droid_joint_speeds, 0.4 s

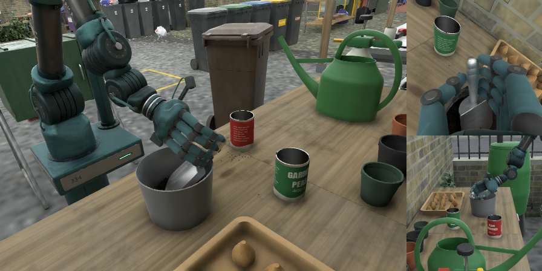R joints -10 21 137 -8 -39 56, 594 140 968, 84 26 -47, 46 -80 39, 19, tips 0 -22 144, 35 14 147, 12 16 147, -12 15 147, -35 12 147. Camera 966 -201 1278, -66 57 -48, 68 73 -7

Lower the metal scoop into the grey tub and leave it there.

[0.00, 0.01, 0.00, 0.00, -0.01, 0.00, 0.69, 0.000, -0.023, 0.002, 0.000, 0.035, 0.000, 0.000, 0.027, 0.000, 0.000, 0.028, 0.000, 0.000, 0.034, 0.000]
